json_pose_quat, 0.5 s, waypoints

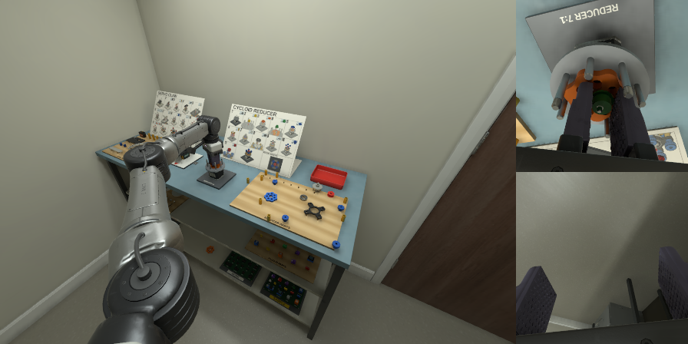R 377 -427 292, 0 0 -100, 0 -100 0, 94. L 50 884 101, 0 0 -100, -53 85 0, 19. Base. Head 84 35. Camera 169 88 582, 9 82 -57, 99 -10 0
{"right": {"position": [0.377, -0.427, 0.292], "rotation": [0.000, -1.000, 0.000, 0.000], "gripper": 0.094}, "left": {"position": [0.050, 0.884, 0.101], "rotation": [0.002, -0.273, 0.962, 0.002], "gripper": 0.019}, "base": [0.000, 0.000, 0.000], "head": [1.466, 0.610]}

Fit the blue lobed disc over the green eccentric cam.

{"left": {"position": [0.054, 0.881, 0.131], "rotation": [0.002, -0.256, 0.967, 0.001]}}
